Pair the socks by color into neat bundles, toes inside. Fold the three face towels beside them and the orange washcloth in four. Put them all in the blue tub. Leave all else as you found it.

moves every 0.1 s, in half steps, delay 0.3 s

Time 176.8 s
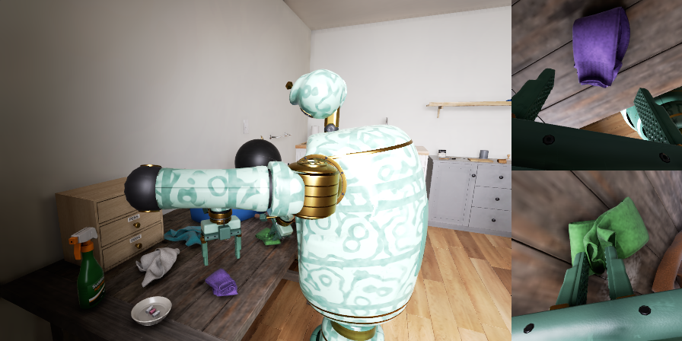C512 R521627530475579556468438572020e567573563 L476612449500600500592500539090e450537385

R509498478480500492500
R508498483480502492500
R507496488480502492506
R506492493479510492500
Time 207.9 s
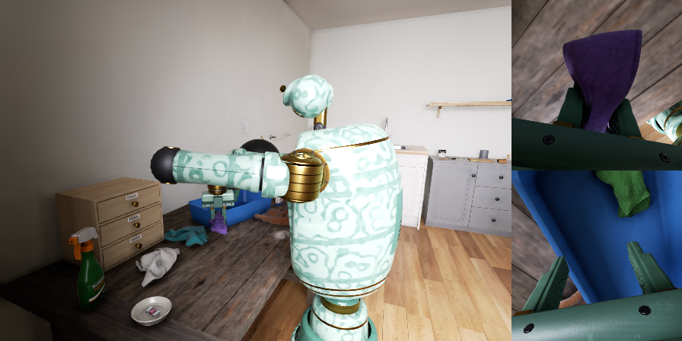C512 R477601587480595523446470578063e557557592 L469602491501600500599499514024e450532423

R577496470487518491500
R578496467487516491500
R576494468488516493495
R576494468488516493500
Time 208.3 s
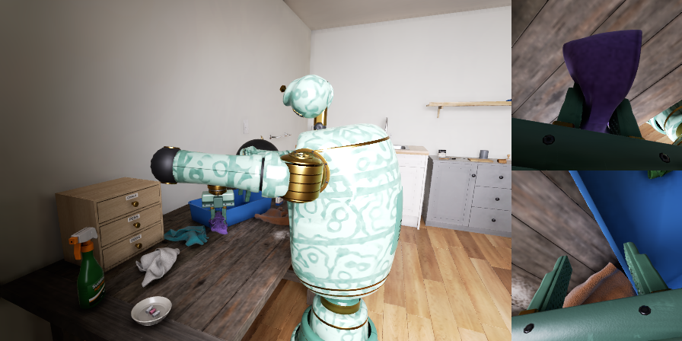C512 R493600580487598517455479587060e567554595 L469602491501600500599499514024e450532423

R576496468488518493500
R576496468488518493500
R578494467487516491495
R577494466487516491500
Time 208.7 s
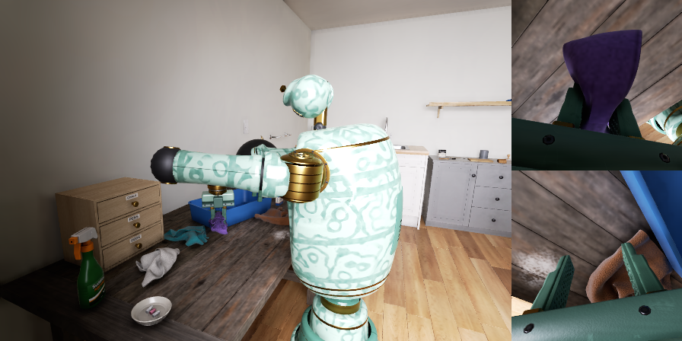C512 R509599573493599509465489593055e579550597 L469602491501600500599499514024e450532423

R571494468489516492500
R546496480493510494500
hold
hold
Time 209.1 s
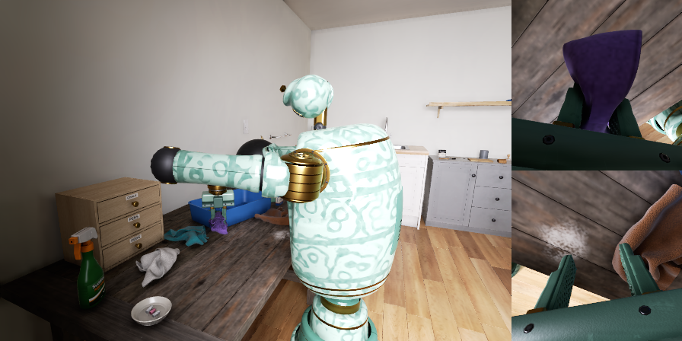C512 R525598566499600502476498597050e590545597 L469602491501600500599499514024e450532423

hold
hold
hold
B500499500
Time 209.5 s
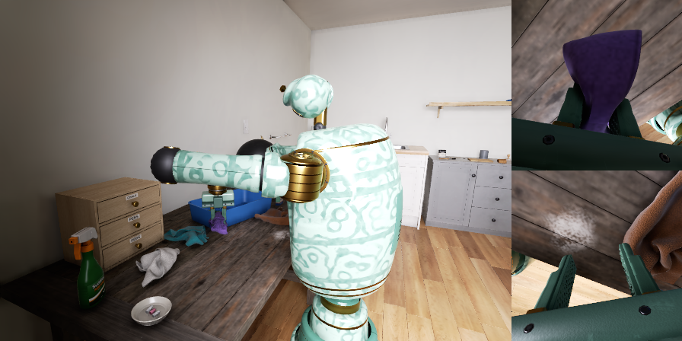C512 R527598565500600500477500597050e592545597 L469602491500600500599499514024e450532423

B500498500
B500497500
B500495500
B500494500
B500493500
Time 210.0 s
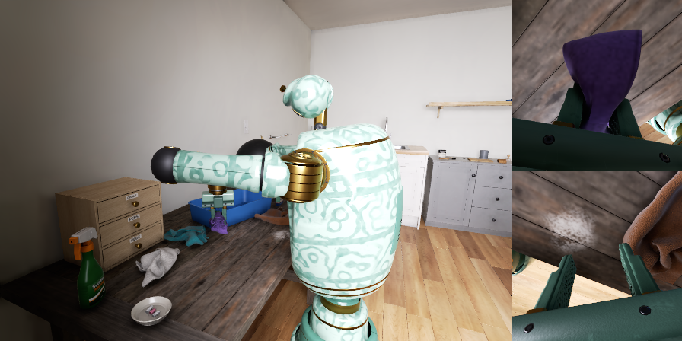C512 R527598566500600500477500597050e592545597 L469602491500600500599499514024e450532423

B500492500
B500491500
B501490500
B501490500
